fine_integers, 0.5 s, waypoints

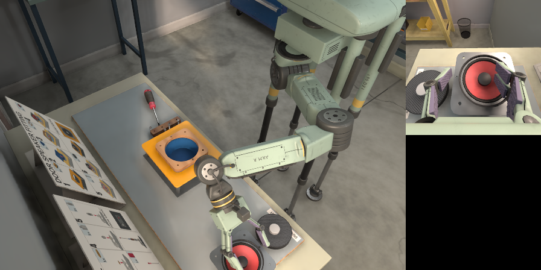R 751 378 72, 1 75 -66, 100 -2 0, 88. Base. Camera 1057 568 921, -40 -52 -75, -79 61 0
75070,37769,7212,-17348,-17016,-7800,8826,0,0,0

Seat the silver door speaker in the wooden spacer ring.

75061,37771,7109,-17349,-17021,-7796,8123,-10,-12,1
